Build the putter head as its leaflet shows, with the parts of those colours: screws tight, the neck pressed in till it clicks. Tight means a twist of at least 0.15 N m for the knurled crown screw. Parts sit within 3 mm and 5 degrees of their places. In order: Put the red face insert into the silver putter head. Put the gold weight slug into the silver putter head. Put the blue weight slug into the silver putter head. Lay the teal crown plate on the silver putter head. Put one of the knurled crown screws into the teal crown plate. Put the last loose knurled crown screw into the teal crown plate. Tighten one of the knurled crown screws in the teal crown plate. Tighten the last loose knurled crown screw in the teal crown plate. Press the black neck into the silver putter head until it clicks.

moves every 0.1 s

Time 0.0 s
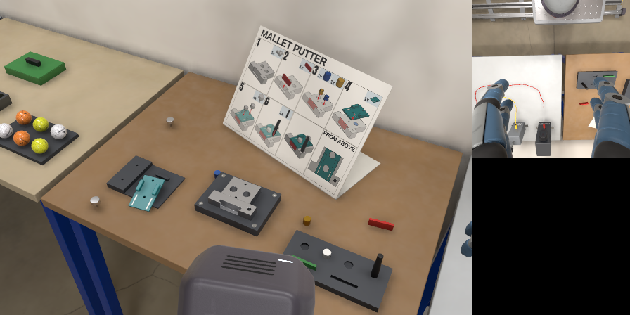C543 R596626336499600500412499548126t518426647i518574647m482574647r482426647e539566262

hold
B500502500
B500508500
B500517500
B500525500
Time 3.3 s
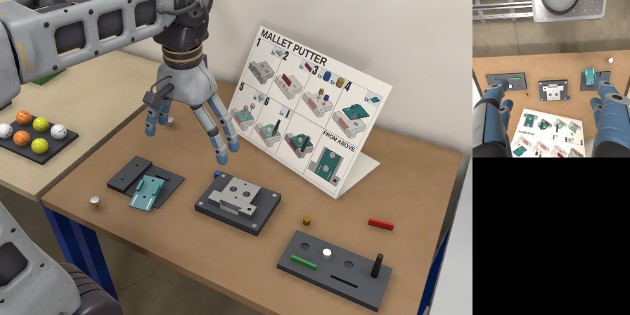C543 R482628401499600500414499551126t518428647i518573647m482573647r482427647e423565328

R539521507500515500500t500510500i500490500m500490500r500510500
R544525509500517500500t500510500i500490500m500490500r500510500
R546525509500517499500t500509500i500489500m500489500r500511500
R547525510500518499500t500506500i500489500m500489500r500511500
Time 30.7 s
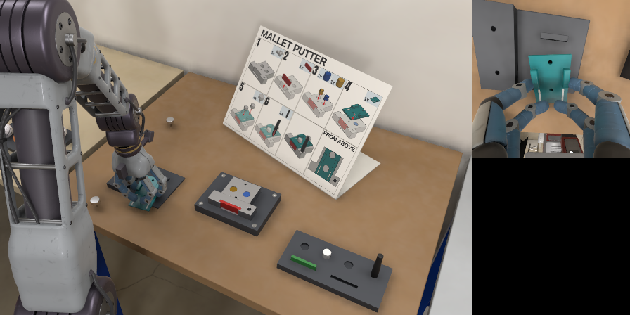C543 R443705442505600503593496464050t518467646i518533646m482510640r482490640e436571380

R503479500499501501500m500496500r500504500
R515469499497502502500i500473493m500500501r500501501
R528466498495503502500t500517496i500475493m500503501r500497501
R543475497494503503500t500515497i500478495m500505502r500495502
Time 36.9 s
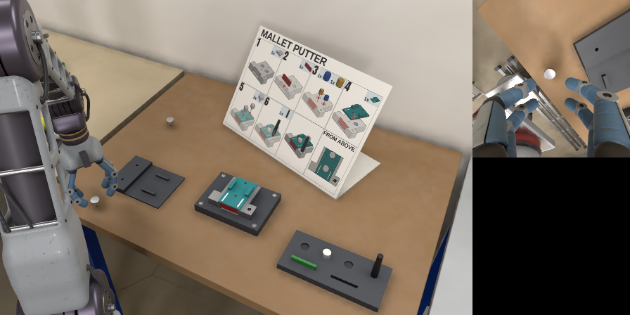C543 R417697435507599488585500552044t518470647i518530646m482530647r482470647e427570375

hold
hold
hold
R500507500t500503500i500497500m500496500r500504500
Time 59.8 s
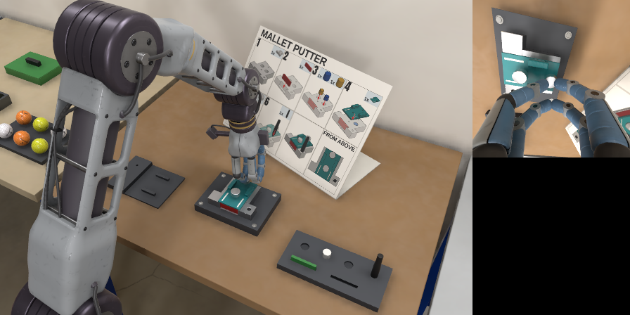C543 R509694445513599496539499592007t518489645i518512646m482507643r482494643e461576384

R495502493500561501500
R494502494500562501500
R493502495499562501500
R492502497499562500500
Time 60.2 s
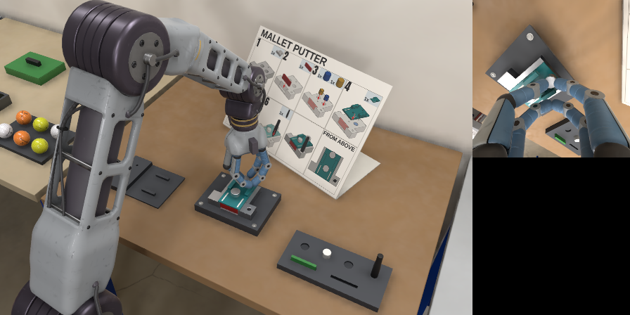C543 R507694443504599488596500529007t518489645i518512646m482507643r482494643e462578386

R491502498499562500500
R491502500500562501500
R492502502500561501500
R493502503500561501500
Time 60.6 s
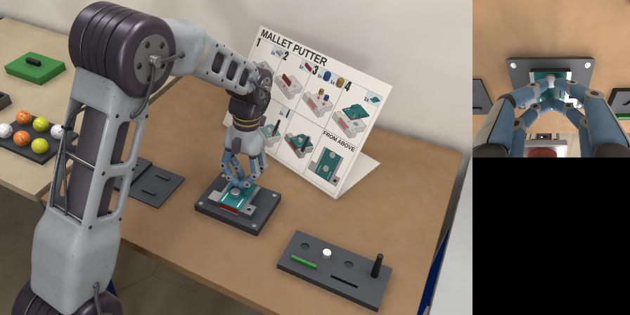C543 R504694443494599489589500454007t518489645i518512646m482507643r482495643e464578386

R494502505500562501500
R495502506500562501500
R497502507500562501500
R499502508500561501500
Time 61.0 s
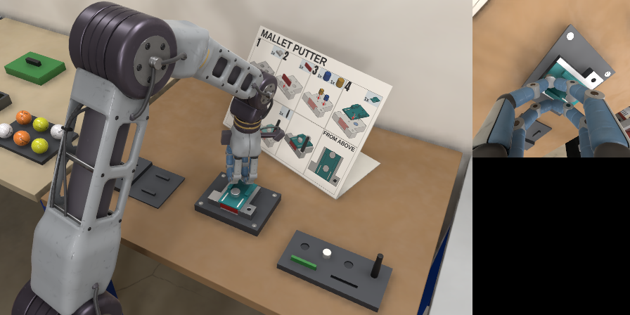C543 R501694446487599500510501401007t518489645i518512646m482507643r482495643e465578384

R500502507500554501500
R501502506501544501500
R501502504501528501500
R500502502500512500500
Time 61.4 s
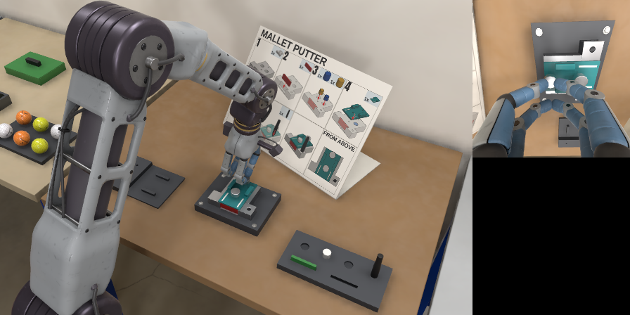C543 R502694449488599508450501414007t518489645i518512646m482507643r482495643e464577383

R500502501500503500500
hold
Rt500508497i500487494
R500501500t500506497i500490495m500496498r500504498
R500499500t500500499i500497498m500503501r500496501
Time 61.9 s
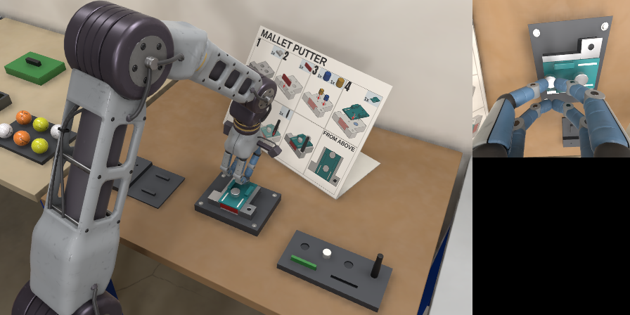C543 R502694449488599508447501415007t518489645i518512645m482507643r482494643e464577383

R499498499500489500500t500494501i500505500m500510503r500489503
R498498498500475500500t500493502i500507502m500511504r500488504
R498499495500459500500t500493502i500508502m500509503r500490503
R499500493500447500500i500504501r500495501
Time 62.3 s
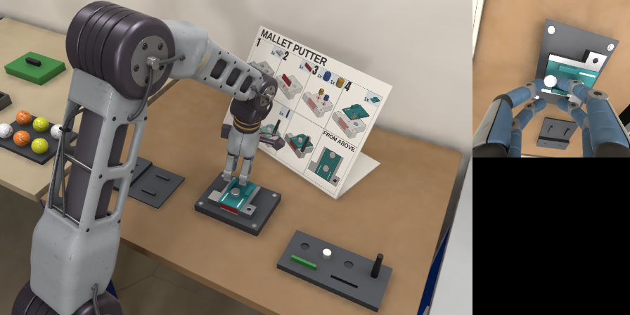C543 R501693447486599503487501401020t518482647i518518647m482517647r482483647e464577383

R501500492500440500500t500499500
R502500493499438500500
R504500493499438500500
R505500494500439500500
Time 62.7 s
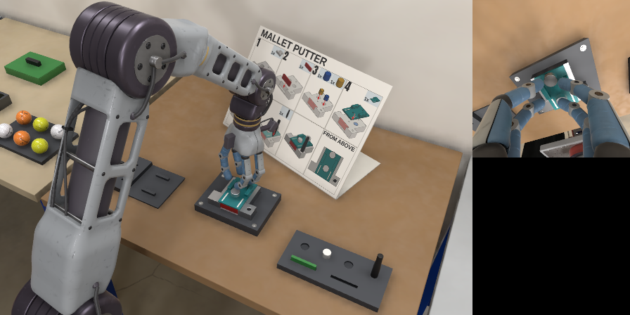C543 R502693444489599492560501420021t518481647i518518646m482518647r482482647e464578386

R506500495500439500500
R507500497500438499500
R508500499500438499500
R508500500500438500500
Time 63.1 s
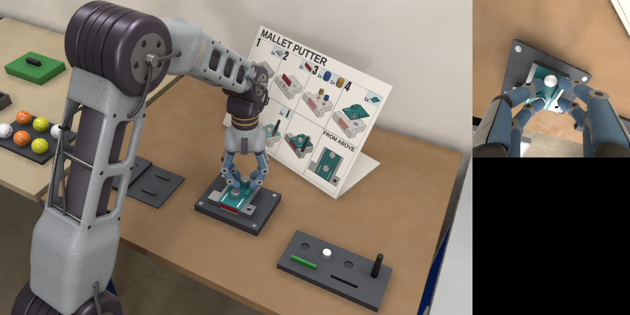C543 R506693443501599487600500507021t518481646i518518646m482518647r482481647e463578386

R508500502499438500500
R507500504500438499500
R506499505500438499500
R505499506500438500500
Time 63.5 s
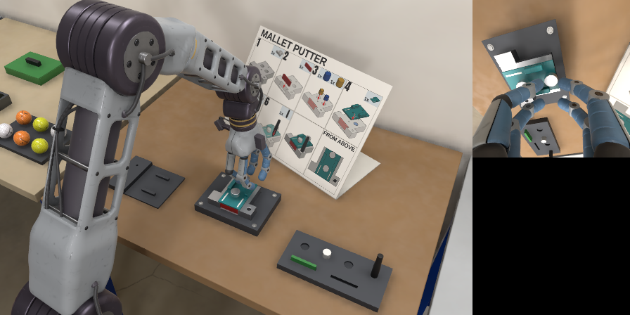C543 R509693444511599493557499582021t518481646i518518646m482518647r482481647e461577384

R504500507500439500500
R501500507500441499500
R499500508500442499500
R499500508500444499500
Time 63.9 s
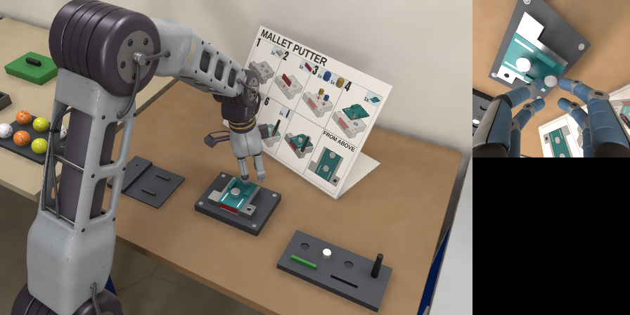C543 R509693448514599504476499597021t518481646i518518646m482518647r482481647e460575382

R498500506500446500500
R496500505500446500500
R495500505499446500500
R495500504500446499500
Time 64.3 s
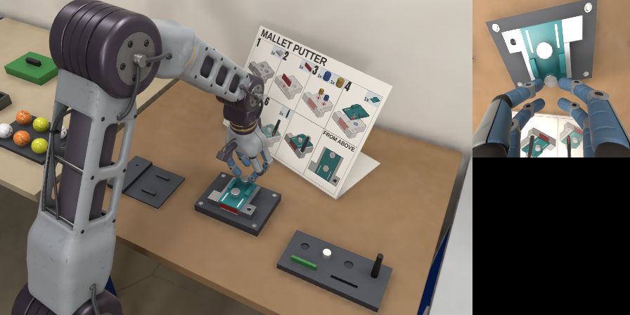C543 R508693450507599512415499553021t518481646i518518646m482518647r482481647e460575381

R494500503500446499500
R493500501500446500500
R493500500499445500500
R494500498500448500500
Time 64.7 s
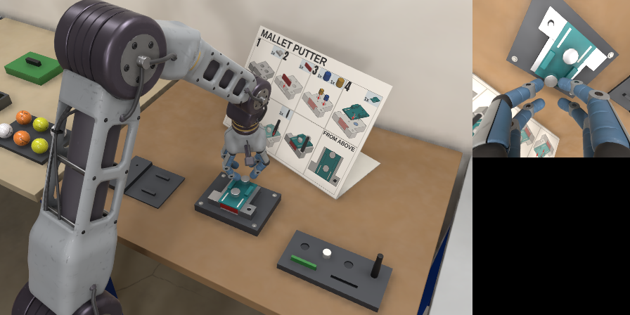C543 R505693451498599514401500487021t518481646i518518646m482518647r482481647e462575381

R494502498500455500500
R496502499500469500500
hold
R500500500500496500500
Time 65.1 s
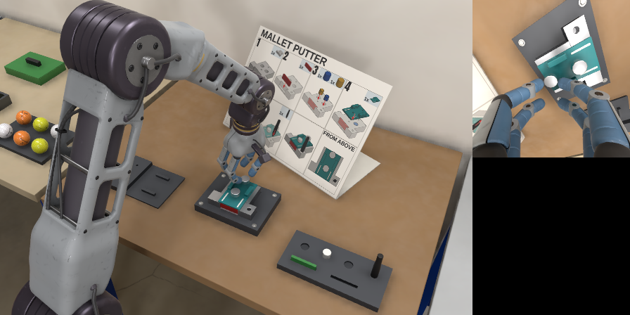C543 R503694450492599512417500445021t518481646i518518646m482518647r482481647e463576382

hold
hold
hold
R500501500500502500500t500503500i500497500m500496500r500503500
R500502500500503500500t500505500i500495500m500495500r500505500
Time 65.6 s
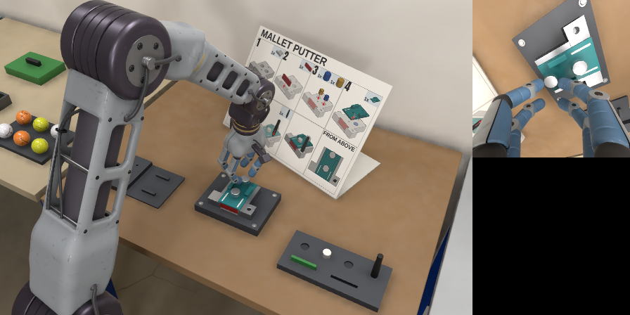C543 R503694450492599512416500445019t518483646i518517646m482517647r482483647e463576382

R500502500500503500500m500495500
R501501500500506500500t501500500i500498500m500499500r500502500
R502500501500517500500t500504498i500494498m500494498r500505498
R504500501500530500500t500506498i500492497m500493497r500507497
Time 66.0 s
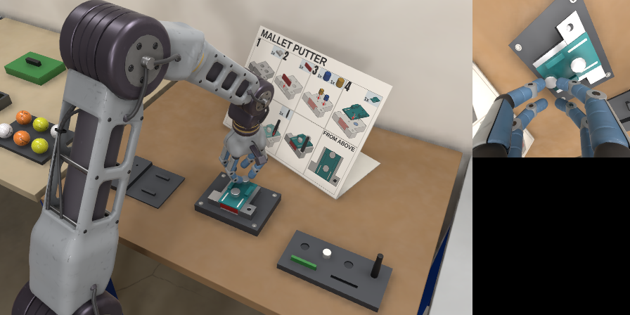C543 R504694451494599513411500455015t518484647i518515647m482513646r482486646e463576382

R505500501500542500500t500507498i500491497m500492497r500507497
R506501501500550500500
R507501500501554500500t500504499i500492498m500496499r500504499
R507501499501554500500t500504499i500491497m500495499r500505499
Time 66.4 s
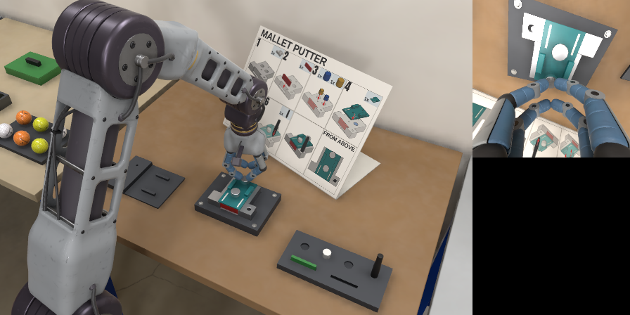C543 R507694451504599514405500530007t518490645i518512646m482506644r482492644e461575381

R507501498501554500500t500505498i500490496m500495498r500506498
R507502497500554500500t500506497i500488495m500493497r500507497
R505502495500554500500m500493496
R504502494500554500500m500494497
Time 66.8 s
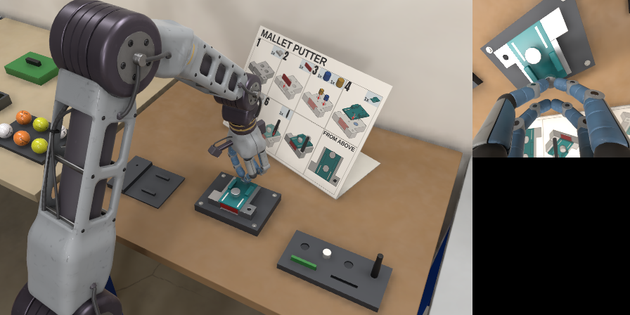C543 R509694449512599507453499588007t518489645i518512646m482505644r482493644e460575381

R503502493500555500500m500493497r500507497
R502502492500557500500t501507497i500486494m500492496r500508496
R500502492500558500500t501508497
R499502492500559500500
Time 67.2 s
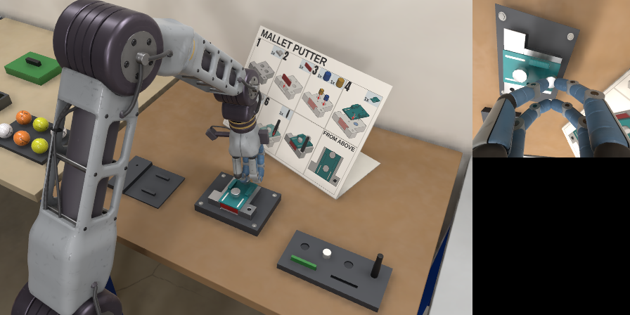C543 R509694446513599497533499595007t518490645i518512646m482505644r482494644e460576383

R497502492500561500500r500508496
R495502492500562500500
R494502494500562501500
R493502495499561501500
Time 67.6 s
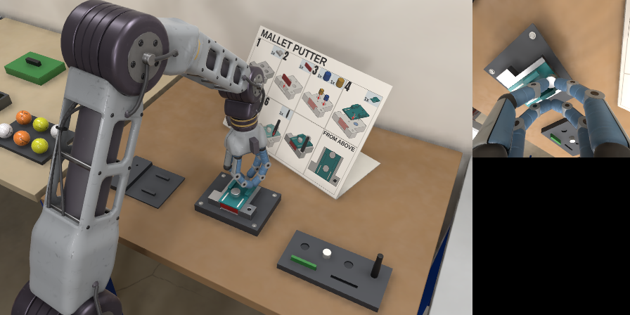C543 R507694443505599489594500535007t519490645i518512646m482505644r482494644e462577386

R492502497499561501500t500506497i500487494m500493497r500507497
R491502498499562500500r500506497
R492502500500562500500i500488495m500494497
R492502502500562501500i500487494m500493496r500507497
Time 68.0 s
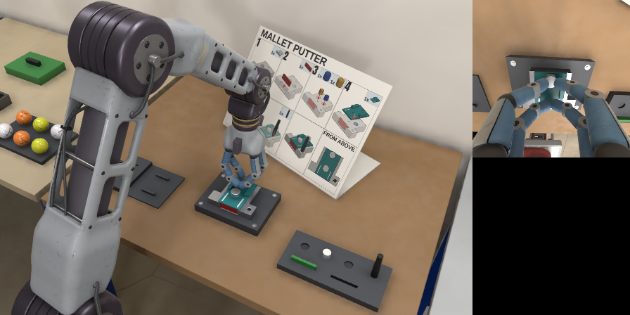C543 R504694443495599489591500460007t519489645i518512646m482505644r482493644e464578386

R493502503500561501500t500508497i500486494m500492496r500508496
R494502505500561501500
R495501506500562501500
R497502507500562501500
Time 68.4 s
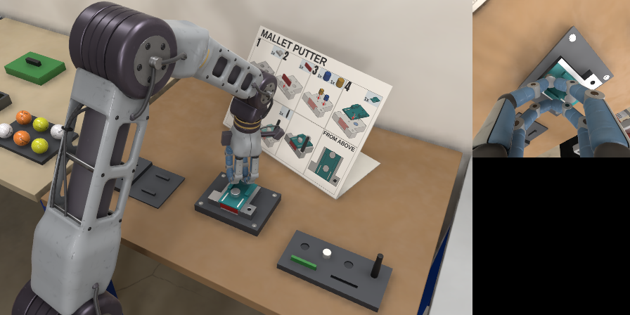C543 R501694446487599499516501401007t519489645i518512646m482505644r482494643e465578385

R499502507500560501500
R500501507500552501500
R501501505500541501500
R501501503501525501500
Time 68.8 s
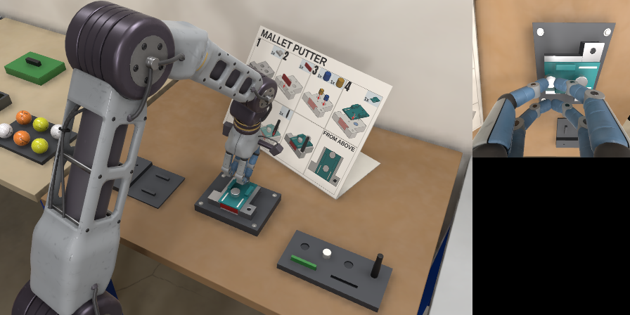C543 R502694449488599507450501413007t519489645i518512646m482505644r482494643e464577383

hold
hold
hold
R500500500t500507497i500488495m500494497r500506497
R499498500500497500500t500501499i500495498m500501500r500499500
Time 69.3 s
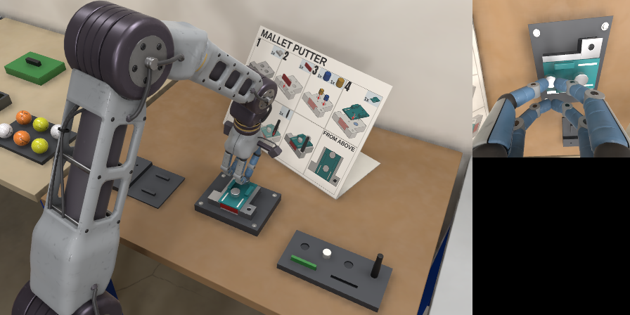C543 R502694449488599508447501415007t519489645i518512646m482505644r482493643e464577382

R499498499500485500500t500495500i500503500m500509502r500492502
R498498497500471500500t500493501i500507501m500513503r500488503
R499499494499455500500t500492502
R499499492499444500500t500496501
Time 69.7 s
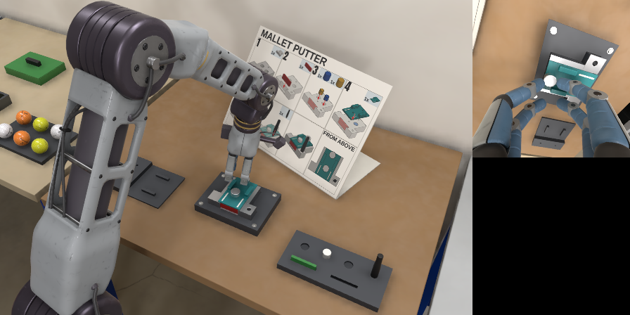C543 R501693447486599502493501400019t519482647i518517646m482517646r482483646e464577383

R501500492500439500500
R502500493500439500500
R504500494500438500500
R506500494500438500500
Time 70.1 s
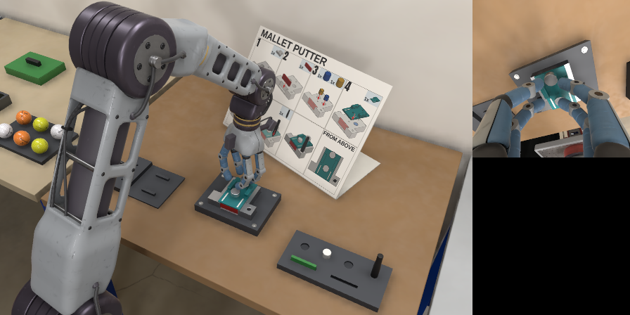C543 R502693444490599491573501432021t519482647i518518647m482518647r482481646e464578385

R507500495500438499500
R507500497500438499500
R508500499499438499500
R508500501499439500500
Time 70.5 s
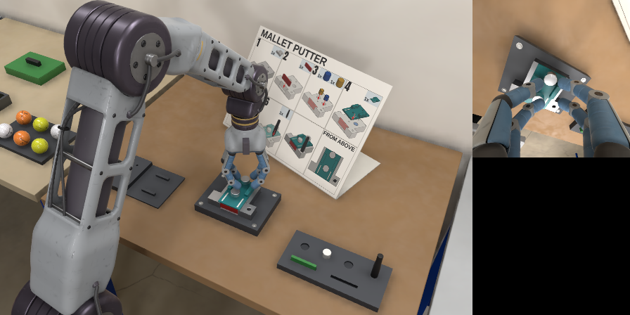C543 R506693442501599487600500503021t519482647i518518647m482518647r482481646e463578386

R507500503500439500500
R507500505500438500500
R506500506500438499500
R504500507500438499500
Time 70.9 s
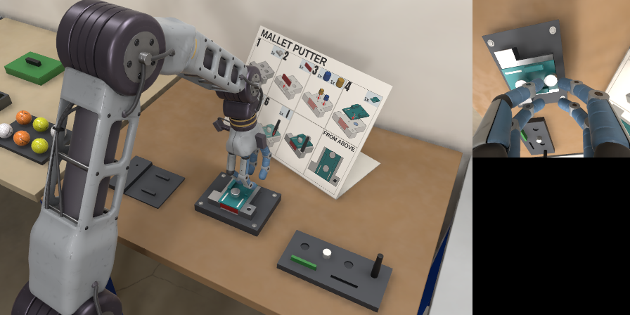C543 R509693445512599494552499586021t519482647i518518647m482518647r482481646e461577384

R503499507500439500500
R501500507500441500500
R500500507500443500500
R498500507500445499500
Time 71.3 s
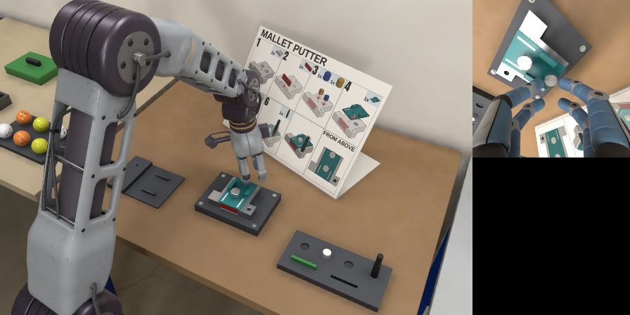C543 R510693448513599505471499596021t519482647i518518647m482518647r482481646e460575382

R497500506500446499500
R496500505500446500500
R495500505499446500500
R494500504500446499500
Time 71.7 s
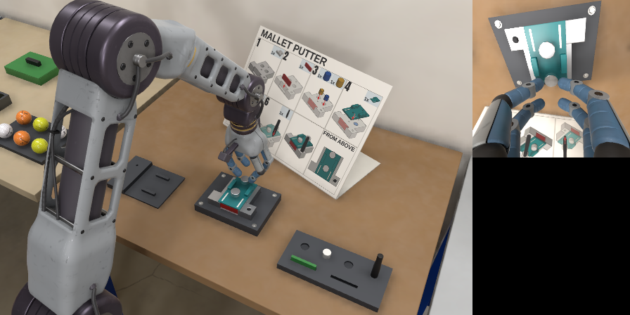C543 R507693450507599513412500548021t519482647i518518647m482518647r482481646e460575381

R494500502500446500500
R494500500500445500500
R493500500500445500500
R493500499500451500500
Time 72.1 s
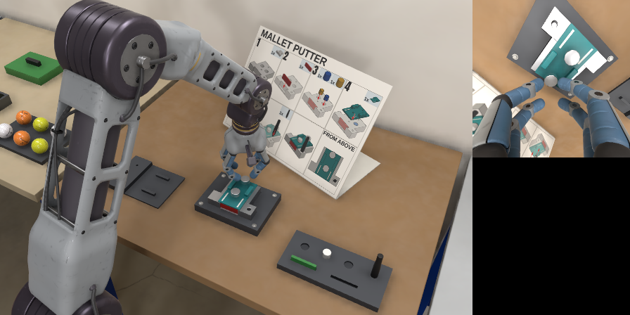C543 R505693451497599515402500481021t519482647i518518647m482518647r482481646e462575380

R495502498500459500500
R497501498500474500500
R499500499500489500500
R500500500
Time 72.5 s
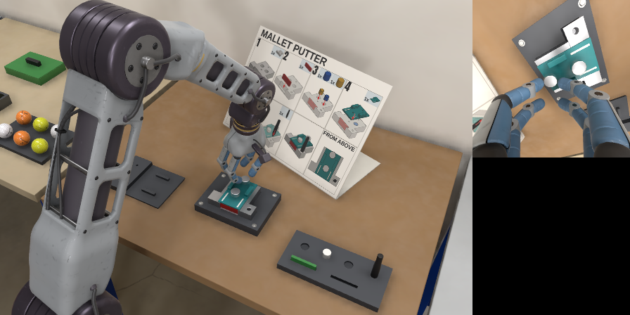C543 R503693450492599513417500444021t519482647i518518647m482518647r482481646e463576381

hold
Rt500501500i500499500m500499500r500501500
R500501500500501500500t500504500i500496500m500496500r500504500
R500503500500502500500t500505500i500495500m500495500r500505500
R500503501500503500500t500505500i500495500m500495500
